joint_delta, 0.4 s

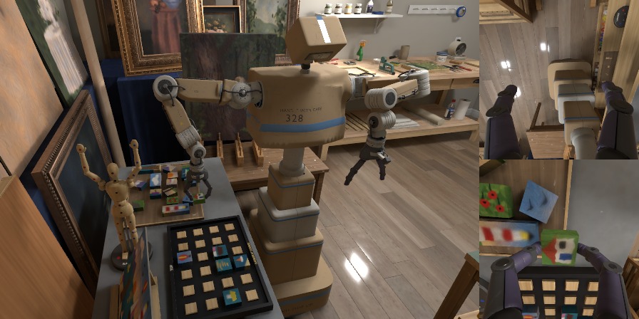R joints 31 104 -91 131 -32 -23 16, 93 -480 820, 1 0 -100, 3 100 0, 46, tips 0 -31 146, 0 31 146. L joints 110 7 -101 88 -82 20 -100, 395 104 1023, 0 0 -100, 0 -100 0, 126, tips 0 75 146, 0 -74 147. Torso joints 534. Base. Camera 1184 -592 1648, -83 23 -50, 25 97 2

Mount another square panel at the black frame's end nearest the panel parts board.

R578305677397214526650485t500510498i500486497 L500501501502500500501500 B500500500
